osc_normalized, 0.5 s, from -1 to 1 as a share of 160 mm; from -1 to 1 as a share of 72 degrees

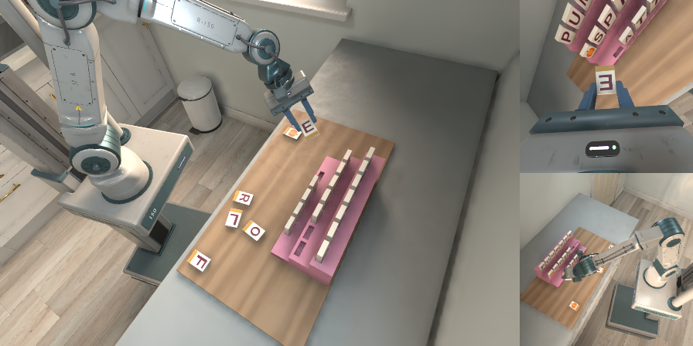R 572 222 184, 47 -5 -88, -78 -49 -39, 35. Base. Camera 670 -281 718, -26 50 -83, 95 30 -11

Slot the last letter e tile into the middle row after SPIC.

[0.132, -0.608, 0.311, 0.367, -0.070, -0.483, 0.53, 0.000, 0.000, 0.000]
